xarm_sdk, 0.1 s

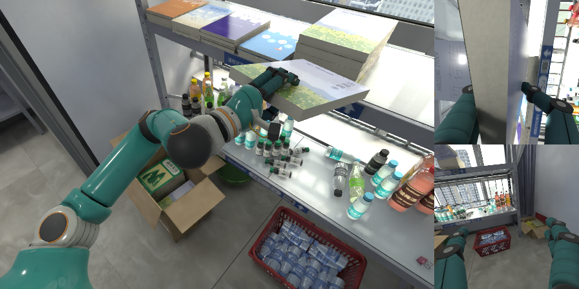R 331 -386 767, 91 41 -7, 40 -91 -8, 126, tips 0 -75 146, 12 74 147, -12 74 147. L 639 281 1215, 91 41 7, 7 3 -100, 19, tips 0 31 145, 12 -5 146, -12 -5 146. Base. Camera 414 -69 1477, 15 65 -74, 97 -25 -2
right.set_servo_cartesian([331.3, -386.5, 767.4, -129.5, -83.7, -26.4])
right.set_gripper_position(850)
right.move_thumb(0.0, -74.9, 145.6)
right.move_index(11.5, 73.7, 146.7)
right.move_middle(-11.5, 73.7, 146.7)
left.set_servo_cartesian([638.5, 280.7, 1215.4, -85.7, -0.2, -65.5])
left.set_gripper_position(129)
left.move_thumb(0.0, 31.5, 145.0)
left.move_index(11.5, -5.0, 146.0)
left.move_middle(-11.5, -4.6, 145.8)
base.move(0.0, 0.0, 0.0)

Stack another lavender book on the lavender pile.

right.set_servo_cartesian([330.8, -386.7, 767.6, -129.4, -83.7, -26.5])
left.set_servo_cartesian([640.5, 290.3, 1262.3, -81.1, -0.6, -59.0])
left.set_gripper_position(28)
left.move_thumb(0.0, 2.4, 135.9)
left.move_index(11.5, 16.5, 133.2)
left.move_middle(-11.5, 15.8, 133.4)
